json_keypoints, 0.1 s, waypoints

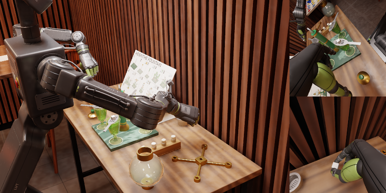R 592 -208 108, 41 42 -81, 72 -70 0, 4, tips 15 34 124, 15 61 126, 6 44 69, -10 41 61, -22 40 55. L 298 277 215, 0 0 -100, 0 100 0, 72, tips 15 12 123, 15 -106 124, 6 -43 74, -10 -40 66, -22 -39 59. Base. Camera -186 -1270 858, 42 80 -43, 87 -49 -7
{"right": {"points": [543.4, -258.6, 205.5, 583.7, -199.5, 108.4, 600.6, -215.9, 108.3], "thumb": [15.0, 33.7, 124.3], "index": [15.4, 60.8, 125.6], "middle": [6.3, 43.7, 68.6], "ring": [-10.2, 41.2, 61.0], "little": [-21.8, 39.6, 55.4]}, "left": {"points": [297.9, 277.4, 334.6, 297.7, 322.8, 214.5, 297.8, 231.3, 214.8], "thumb": [15.2, 11.9, 122.9], "index": [14.9, -105.8, 123.6], "middle": [6.2, -43.3, 74.1], "ring": [-9.8, -40.4, 66.2], "little": [-21.6, -39.4, 59.0]}, "base": [0.0, 0.0, 0.000]}

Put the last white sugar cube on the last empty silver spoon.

{"right": {"points": [517.2, -234.3, 238.6, 546.3, -169.4, 141.4, 563.1, -180.2, 141.3], "thumb": [15.4, 39.7, 122.9], "index": [16.7, 55.0, 123.7], "middle": [6.2, 43.6, 68.9], "ring": [-10.3, 41.5, 61.5], "little": [-21.3, 38.9, 56.1]}, "left": {"points": [298.7, 277.9, 334.2, 298.4, 323.7, 214.3, 298.1, 232.2, 214.2], "thumb": [15.4, 11.7, 123.6], "index": [14.9, -106.0, 123.7], "middle": [6.2, -43.7, 73.4], "ring": [-9.8, -40.4, 65.8], "little": [-21.4, -39.4, 59.1]}, "base": [0.0, -0.1, 0.000]}
